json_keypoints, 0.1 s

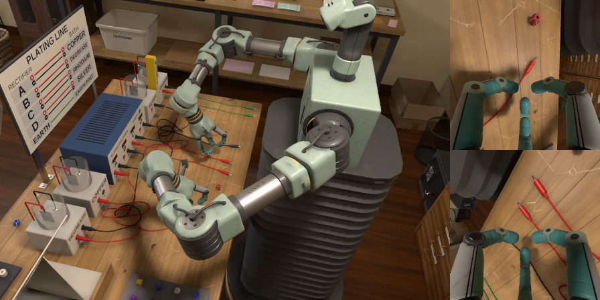R 377 -75 888, -49 -7 -87, 86 11 -49, 24, tips 0 -20 132, 17 10 133, -17 10 132. L 379 207 889, -41 -23 -88, -77 -42 47, 24, tips 0 20 133, 17 -10 133, -17 -10 133. Base. Camera 194 903 1829, 11 -71 -69, -98 -20 6
{"right": {"points": [435.8, -66.7, 992.4, 358.4, -77.3, 898.7, 396.1, -72.3, 877.2], "thumb": [0.0, -19.6, 132.5], "index": [17.4, 9.7, 132.5], "middle": [-17.2, 10.1, 132.4]}, "left": {"points": [428.8, 234.9, 994.5, 362.5, 198.0, 899.0, 396.4, 216.6, 878.4], "thumb": [0.0, 19.9, 132.7], "index": [17.3, -10.2, 132.9], "middle": [-17.1, -10.0, 132.6]}, "base": [0.0, 0.0, 0.000]}

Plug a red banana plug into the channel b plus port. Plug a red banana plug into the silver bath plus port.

{"right": {"points": [433.1, -65.0, 976.6, 346.3, -57.9, 891.1, 382.0, -60.9, 865.9], "thumb": [0.0, -19.4, 133.1], "index": [17.4, 9.7, 132.7], "middle": [-17.9, 10.4, 132.6]}, "left": {"points": [415.7, 247.8, 977.5, 355.1, 185.7, 891.6, 380.4, 211.6, 866.4], "index": [17.5, -10.1, 132.9], "middle": [-17.0, -9.6, 132.5]}, "base": [0.2, 0.0, 0.000]}
